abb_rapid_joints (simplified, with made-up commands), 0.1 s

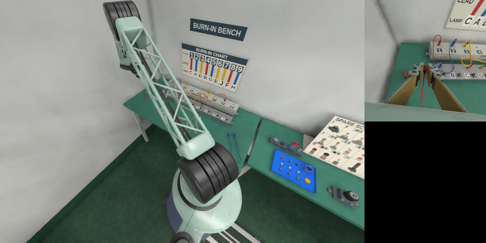R joints 24 62 75 -60 48 -63, 876 -606 959, -8 -67 -74, -99 12 0, 12. Torso joints 224. Base. Camera 23 147 1648, 36 -52 -78, -82 -57 0
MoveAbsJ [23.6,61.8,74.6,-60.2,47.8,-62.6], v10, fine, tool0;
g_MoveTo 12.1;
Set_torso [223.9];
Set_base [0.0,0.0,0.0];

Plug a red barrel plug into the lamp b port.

MoveAbsJ [25.8,60.1,71.6,-44.9,49.4,-73.2], v800, fine, tool0;
g_MoveTo 0.0;
Set_base [-0.1,0.0,0.0];
